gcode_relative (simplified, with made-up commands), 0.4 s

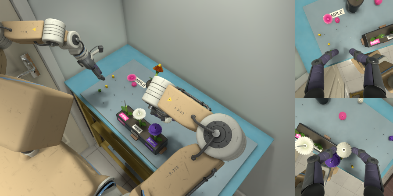R 424 -184 187, 33 9 -94, 27 -96 0, 38, tips 0 -27 146, 0 28 147. L 471 187 208, 29 -18 -94, -54 -84 0, 28, tips 0 23 146, 0 -22 146. Base. Camera -19 -393 917, 52 35 -78, 52 -86 -4

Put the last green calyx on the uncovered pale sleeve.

T1 G91 G1 X-16.6 Y76.3 Z26.2 A0.0 B0.0 C0.0 S23.5
T2 G91 G1 X15.6 Y50.8 Z-70.7 A0.1 B0.1 C3.6 S27.5
